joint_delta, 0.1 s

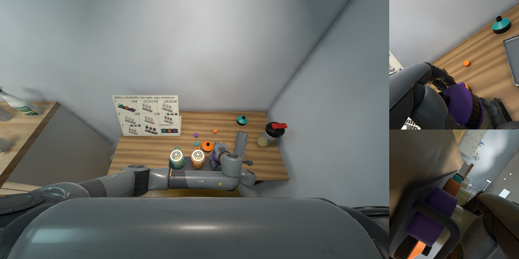R joints -10 20 -32 54 -33 59 -57, 405 -123 872, 92 37 -14, -37 93 0, 30, tips 17 13 122, 25 66 126, 6 53 123, -14 59 119. L joints 27 3 -85 85 -11 -90 102, 375 -141 969, 1 0 -100, -99 -16 -1, 70, tips 16 -6 124, 28 -92 125, 6 -93 124, -14 -43 56. Torso joints 911. Base. Head 0 58. Camera 119 1 1651, 53 0 -85, 0 -100 0

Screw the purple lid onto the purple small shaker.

R500501500500500500501485t504541490i497463486m500489495r500498500 L500500500496501503500485t503467496i499516500m500517498r500500500 B500500500
